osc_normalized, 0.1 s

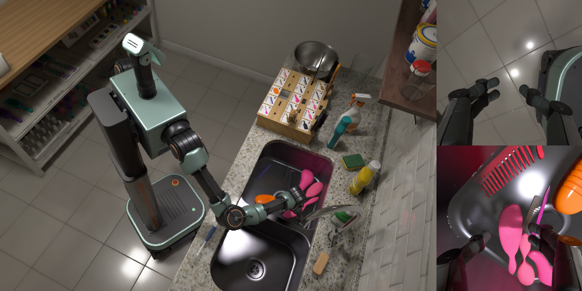R 445 -579 763, 20 -2 -98, 9 100 0, 62, tips 0 -40 146, 12 39 146, -12 40 146. L 131 352 386, 7 13 -99, -2 -99 -13, 32, tips 0 25 145, 12 -24 147, -12 -23 146. Base. Camera -221 -796 2193, 34 43 -84, 82 -57 4

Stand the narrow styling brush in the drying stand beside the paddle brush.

[-0.005, 0.003, -0.072, 0.000, 0.000, 0.000, 0.15, 0.000, 0.040, -0.006, 0.000, -0.024, 0.000, 0.000, -0.024, 0.000, 0.000, 0.000, 0.000, 0.000, 0.000, 0.000, 0.49, 0.000, 0.000, 0.000, 0.000, 0.000, 0.000, 0.000, 0.000, 0.000, 0.000, 0.000, 0.000]
